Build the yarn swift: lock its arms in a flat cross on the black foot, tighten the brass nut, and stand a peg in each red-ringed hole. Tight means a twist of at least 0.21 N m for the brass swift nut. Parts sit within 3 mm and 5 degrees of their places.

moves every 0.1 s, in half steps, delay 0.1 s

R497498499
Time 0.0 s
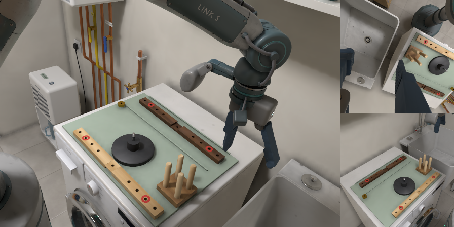C537 R546612368500600500420500561090e458513353

R493500508500498500500
R487504523500494500500
R476512547500486500500
R467522570500476500460
R458530591500464500460
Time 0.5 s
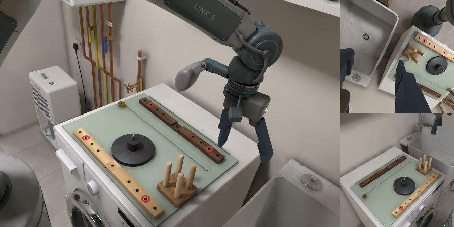C537 R544614374500600500416500555086e458513355

R451536604502452499472
R448540610502444499500
R448540610500440500500
R448540610500436500500
R448542610501434502500
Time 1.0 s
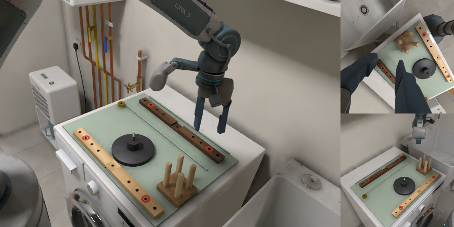C537 R533623399500600499402500517048e455513366

R448542610503434501500
R449542612502436499500
R448542610502438499500
R451542611500442500500
R453540603501450502500
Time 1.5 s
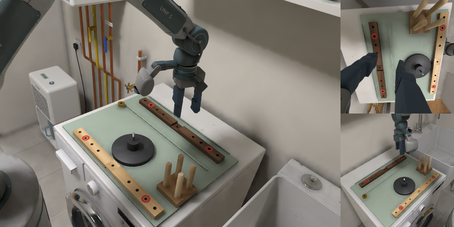C537 R519636430500600499411500455048e454518381

R456538594503460501500
R464532572503472501500
R476524549502484499500
R488514525502492499500
R494504510
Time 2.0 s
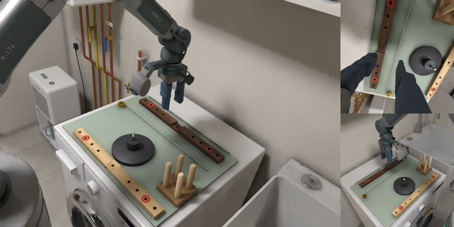C537 R510645450500600499427500432048e454526394

hold
hold
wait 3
R496494497
hold
hold
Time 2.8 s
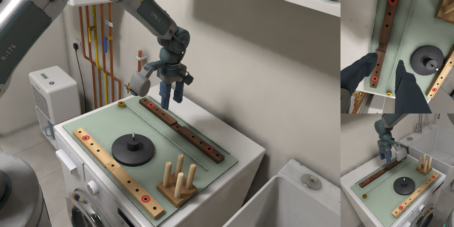C537 R510646450500600500427500432048e454526395

hold
R499498498
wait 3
R500510509
R503526523
R507552537
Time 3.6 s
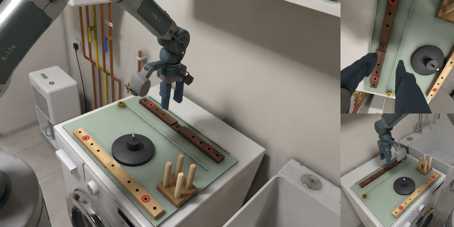C537 R510647451500600500427500432048e454527395

R510574547
R510588549
R509588545
R505570531502502499500
R503546519
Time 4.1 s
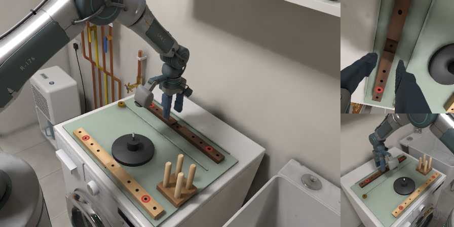C537 R513667463500600499427499432048e460543406

R502518508
R498504501
hold
hold
hold
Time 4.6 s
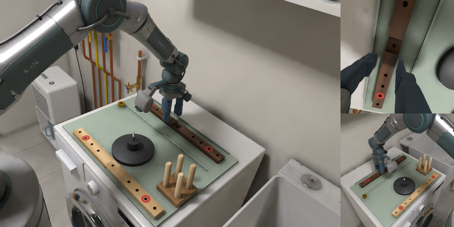C537 R514671465500600500426500432048e462548409

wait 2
R497508499
R496518500
R496526500
R498524501
R499514498
hold
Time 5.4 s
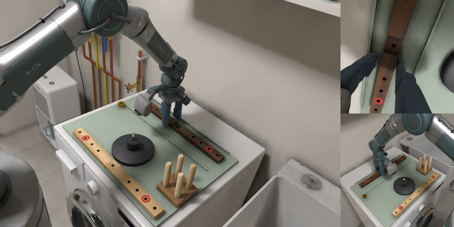C537 R513676465500600500426500432048e463551410

hold
hold
R497498499500500500460
R498498501500500500460
R497498499500500500460
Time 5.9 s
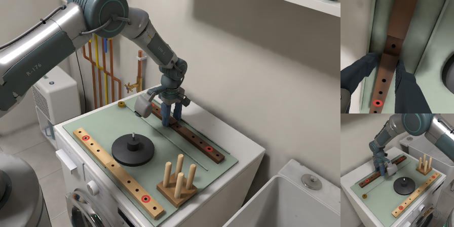C537 R513677465500600500426500432044e463551410

R499498498500500500464
hold
hold
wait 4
R497488499
R497478499
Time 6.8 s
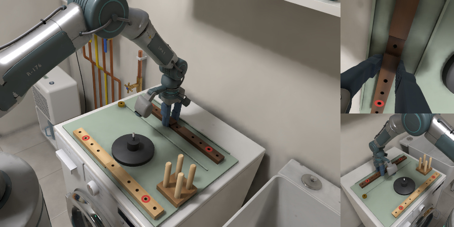C537 R513677465500600500426500432035e463552410

R497466499
R499460498
R499460498
R499470498
R497482499
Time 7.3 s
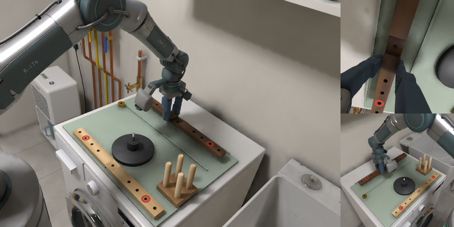C537 R513669465500600500426500432035e461547408

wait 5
R499496498
hold
hold
R492484493499498498500
R483470484499496498500
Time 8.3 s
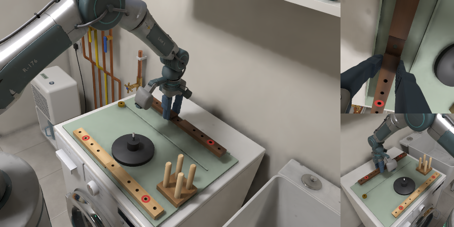C537 R513668465500600500426500432035e461546408

R463458465499492498500
R443454445500486500500
R423452425498478501500
R413454415498474501500
R409458411498472501500
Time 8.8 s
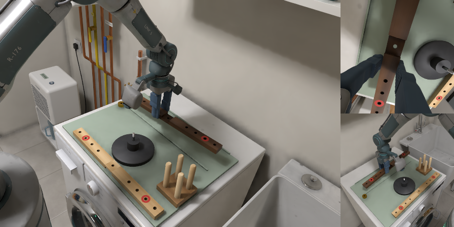C537 R503659454501600500434501425035e453531401

R408462409498472501500
R410470412498474501500
R414478417498476501500
R429488432498482501500
R448498451498490501500
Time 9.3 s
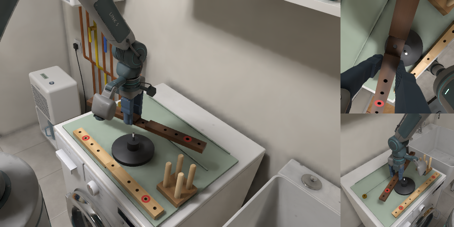C537 R478651430501600501455501411035e439512386

R472512474
R490520490498498501500
R498514496
R499504498
hold
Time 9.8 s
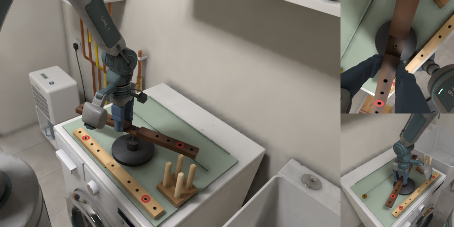C537 R473654426500600500458500409035e437511385

hold
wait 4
R497500499
R497504499
R497508499
R499508498
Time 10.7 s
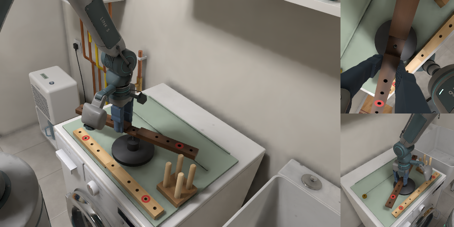C537 R473655426500600500458500409035e437511385

R499508498
R499506498
R499506498
R499506498
R499508498
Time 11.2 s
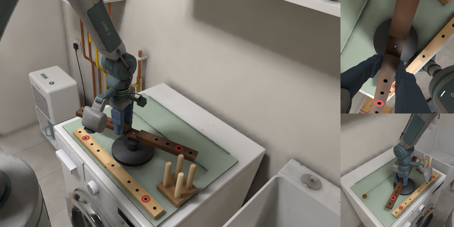C537 R473658426500600500458500409035e439513387

R499508498
R497508499
R498508501
R500508500
R499506498
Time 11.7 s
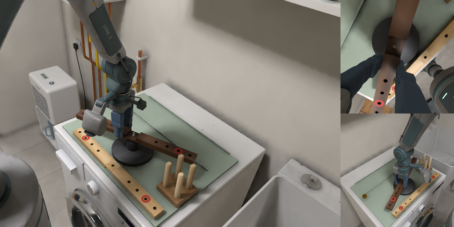C537 R473661426500600500458500409035e440514388

R499506498
R499508498
R499508498
R499508498
R497508499
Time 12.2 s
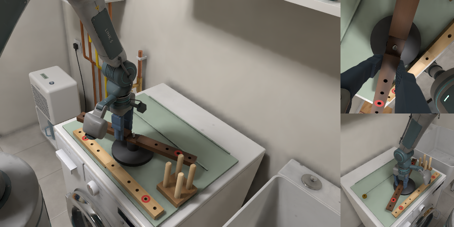C537 R473664426500600500458500409035e442516390

R497508499
R499496498
hold
hold
hold
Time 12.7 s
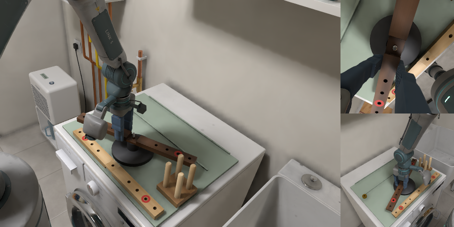C537 R473664426500600500458500409035e442516390

hold
hold
R497498499500500500513
hold
hold
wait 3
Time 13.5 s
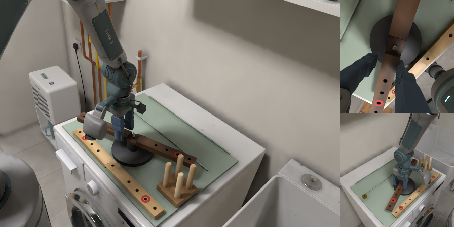C537 R473664426500600500458500409048e442516390

R497496495
R496490493
R496478493
R497464495500504500500
R501458493500528500500
R504460486500554500500
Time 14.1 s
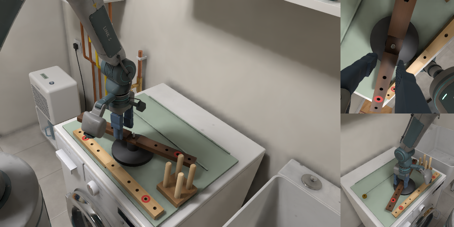C537 R472661425500600500457500410048e440514388

R506470478500570500500
R507480476500574500500
R509488475500574500500
R509494475500574500500
R506498474500574500500
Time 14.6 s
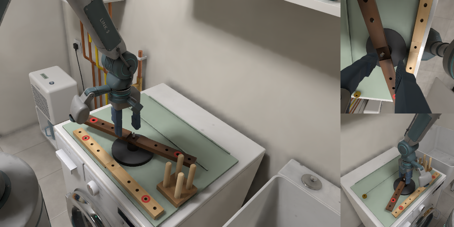C537 R474654420500600500415500448048e438510382

R506500474500574500500
R506500477500574500500
R506500478500574500500
R506502478500574500500
R506504478499574498500
